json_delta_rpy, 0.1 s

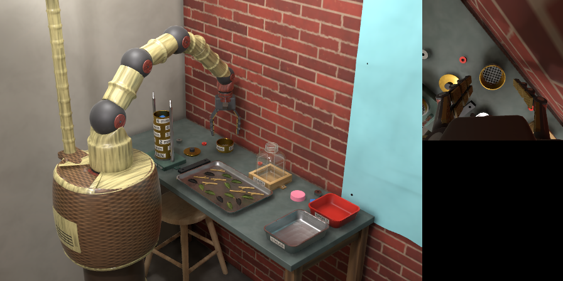R 747 133 855, 0 0 -100, 75 -67 0, 102. Base. Camera -989 -1632 2046, 61 65 -45, 73 -68 0

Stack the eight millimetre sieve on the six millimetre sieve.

{"arm": {"position": {"x": 0.3, "y": -0.1, "z": -8.5}}}
